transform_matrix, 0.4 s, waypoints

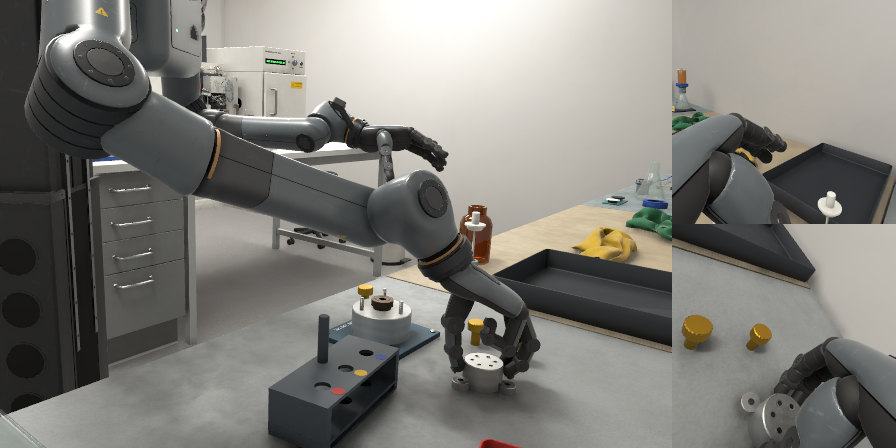R 556 -324 29, 0 0 -100, 100 -1 0, 44, tips 17 17 124, 26 76 125, 6 78 125, -14 42 57. L 541 152 216, 43 -64 -64, -90 -29 -32, 96, tips 17 13 122, 29 -106 123, 6 -107 125, -18 -107 121. Base. Camera 341 -971 337, 4 98 -21, 100 -3 4
right matrix: 0.010 1.000 -0.001 0.556 1.000 -0.010 -0.004 -0.324 -0.004 -0.001 -1.000 0.029; gripper: 0.044; thumb: 0.017 0.017 0.124; index: 0.026 0.076 0.125; middle: 0.006 0.078 0.125; ring: -0.014 0.042 0.057
left matrix: -0.026 -0.902 0.432 0.541 -0.714 -0.286 -0.639 0.152 0.700 -0.325 -0.636 0.216; gripper: 0.096; thumb: 0.017 0.013 0.122; index: 0.029 -0.106 0.123; middle: 0.006 -0.107 0.125; ring: -0.018 -0.107 0.121
base: 0.000 0.000 0.000

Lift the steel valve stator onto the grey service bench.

right matrix: 0.018 1.000 -0.002 0.556 1.000 -0.018 -0.003 -0.325 -0.003 -0.002 -1.000 0.039; gripper: 0.054; thumb: 0.017 0.011 0.124; index: 0.026 0.081 0.125; middle: 0.006 0.082 0.125; ring: -0.014 0.041 0.062
